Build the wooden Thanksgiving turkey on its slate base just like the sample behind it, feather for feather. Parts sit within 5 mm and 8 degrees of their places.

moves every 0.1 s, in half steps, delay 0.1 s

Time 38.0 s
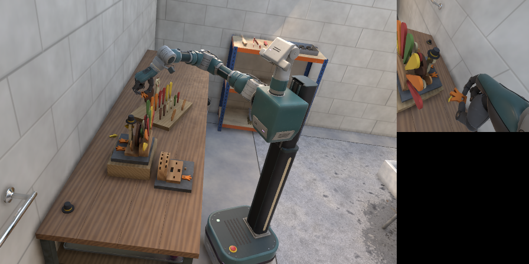C533 R457670588490599501416492446007t517532606i519563607m506545563r490542556l478542551e531645664

R593480432499466504500
R593492430499466504500
R593506432499466504500
R593518432499468504500e499498498
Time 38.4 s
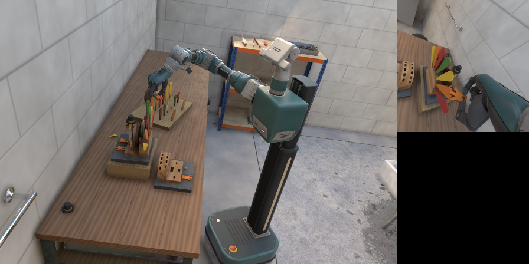C533 R475666575486599499431490428007t517532606i519563607m506545563r490542556l478542551e532644664

R589530433499468504500
R586538434499468504500
R581550437498468501500
R577560438498470501500
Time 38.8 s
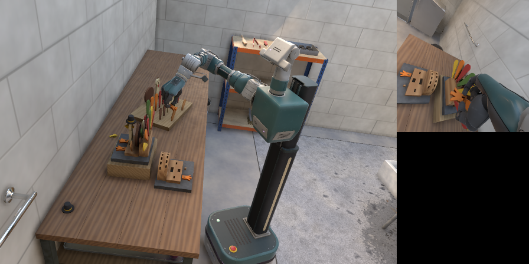C533 R492671562484599496449488415007t517532606i519563607m506545563r490542556l478542551e530645663

R572568441497472503500
R567574444497472503500
R560582448497474503500e480526476
R553588450498476501500e478530475
